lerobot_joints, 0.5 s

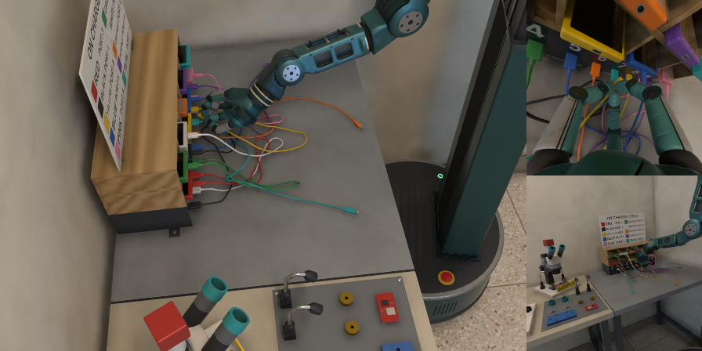R joints -24 7 73 20 -27 80, 566 151 72, 79 -21 -58, -9 -97 23, 4, tips 0 -9 152, 11 6 152, -9 5 153. Torso joints 765. Base. Camera 245 1081 1058, 13 -61 -78, -99 -14 -6
{"j1.pos": -23.7, "j2.pos": 6.7, "j3.pos": 72.7, "j4.pos": 19.6, "j5.pos": -27.3, "j6.pos": 79.8, "grip.pos": 3, "thumb_x.pos": 0.0, "thumb_y.pos": -8.5, "thumb_z.pos": 152.2, "index_x.pos": 10.5, "index_y.pos": 6.1, "index_z.pos": 152.3, "middle_x.pos": -8.9, "middle_y.pos": 5.2, "middle_z.pos": 152.7, "t1.pos": 764.6, "forward.pos": 0.0, "left.pos": 0.0, "turn_left.pos": 0.0}

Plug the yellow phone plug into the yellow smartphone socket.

{"j1.pos": -22.2, "j2.pos": -1.4, "j3.pos": 89.6, "j4.pos": 28.4, "j5.pos": -38.9, "j6.pos": 58.6, "grip.pos": 0, "thumb_x.pos": 0.0, "thumb_y.pos": -1.0, "thumb_z.pos": 148.0, "index_x.pos": 10.3, "index_y.pos": 6.3, "index_z.pos": 152.3, "middle_x.pos": -1.7, "middle_y.pos": 1.3, "middle_z.pos": 148.9, "t1.pos": 764.6, "forward.pos": 0.0, "left.pos": 0.0, "turn_left.pos": 0.0}
